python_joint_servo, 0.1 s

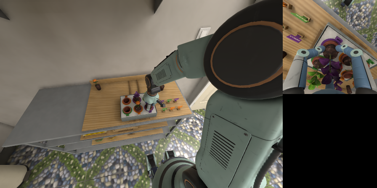R joints -12 12 123 -3 33 -80, 376 86 99, 5 2 -100, -7 100 1, 34, tips 0 -23 147, 22 13 147, -24 13 146. Torso joints 247. Base. Camera 48 198 668, 60 -10 -79, -16 -99 0
arm.servo_j([-0.212, 0.210, 2.144, -0.050, 0.578, -1.393])
arm.gripper.move(0.034)
arm.move_thumb(0.000, -0.023, 0.147)
arm.move_index(0.022, 0.013, 0.147)
arm.move_middle(-0.024, 0.013, 0.146)
torso.move(0.247)
base.move(0.000, 0.000, 0.000)

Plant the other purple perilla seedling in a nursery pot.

arm.servo_j([-0.212, 0.226, 2.148, -0.053, 0.559, -1.391])
arm.gripper.move(0.019)
arm.move_thumb(0.000, -0.014, 0.144)
arm.move_index(0.011, 0.005, 0.143)
arm.move_middle(-0.014, 0.008, 0.142)
